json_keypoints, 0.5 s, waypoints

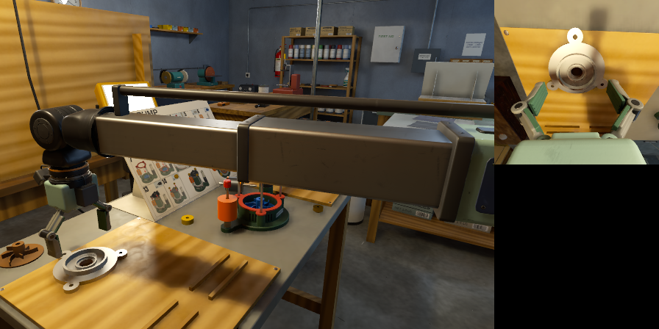R 924 186 57, -1 0 -100, 9 -100 0, 96. Base. Camera 372 487 406, 49 -81 -32, -86 -52 2
{"arm": {"points": [924.9, 186.0, 177.0, 919.3, 243.6, 57.0, 929.2, 128.0, 57.1]}, "base": [0.0, 0.0, 0.000]}

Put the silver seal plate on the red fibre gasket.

{"arm": {"points": [924.6, 186.1, 136.4, 919.1, 244.0, 16.5, 929.3, 128.4, 16.4]}}
